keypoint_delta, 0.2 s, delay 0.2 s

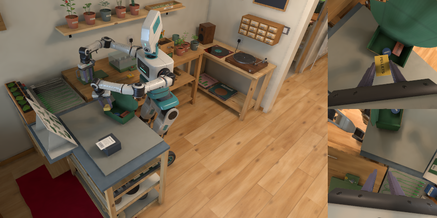R -583 1083 1677, 0 100 0, -59 0 -80, 40. L -384 1150 1409, 17 96 21, 99 -17 0, 48. Base. Camera 1307, 3 63 77, 100 -5 0

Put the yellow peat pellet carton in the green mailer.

R500500500 L517536579500497500532481554 B500500500
